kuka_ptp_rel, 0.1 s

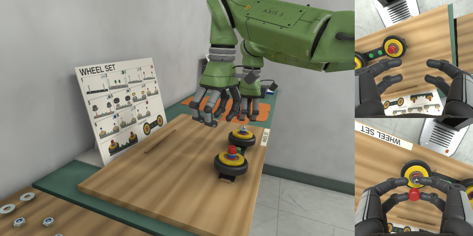R joints 4 -52 64 85 40 -119 -73, 329 -215 116, 1 0 -100, -33 94 -1, 18, tips 18 -17 131, 18 17 131, -18 18 131, -18 -18 131. L joints -25 -47 87 63 47 -129 -39, 369 62 187, 0 0 -100, 35 94 0, 45, tips 18 31 131, 18 -31 131, -18 -31 131, -18 31 131. Torso joints 819. Base. Camera 246 611 387, 36 -87 -33, -92 -39 4

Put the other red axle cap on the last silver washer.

R: PTP_REL {A1 -0.18, A2 -0.68, A3 -0.26, A4 0.63, A5 -0.27, A6 0.47, A7 -0.09}
R: SET_middle({middle_x 0.0, middle_y -1.0, middle_z -1.1})
L: GRIP(45.2)
